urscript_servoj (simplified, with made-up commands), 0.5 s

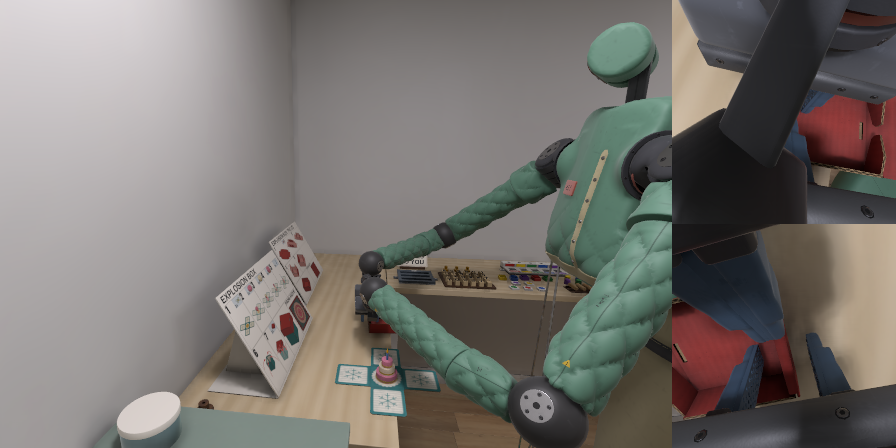R joints 40 39 -62 102 52 -90 -40, 701 -175 875, 0 0 -100, 100 5 0, 42. L joints 35 21 -58 96 63 -61 -36, 696 -132 903, 4 -67 -74, -100 -5 -1, 0. Torso joints 882. Base. Camera 697 942 1457, 11 -97 -20, -99 -12 0
right: servoj([0.7022, 0.6765, -1.0744, 1.7760, 0.9139, -1.5790, -0.6911])
right: rq_move(158)
left: servoj([0.6146, 0.3709, -1.0101, 1.6763, 1.1053, -1.0714, -0.6202])
left: rq_move(255)
set_torso([0.882])
set_base([0.000, 0.000, 0.0000])

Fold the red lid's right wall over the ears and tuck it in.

right: servoj([0.6903, 0.7510, -0.9954, 1.9362, 0.9355, -1.6277, -0.5106])
left: servoj([0.6259, 0.3736, -1.0115, 1.7059, 1.0898, -1.0969, -0.5824])
left: rq_move(254)
set_base([0.000, 0.000, -0.0008])
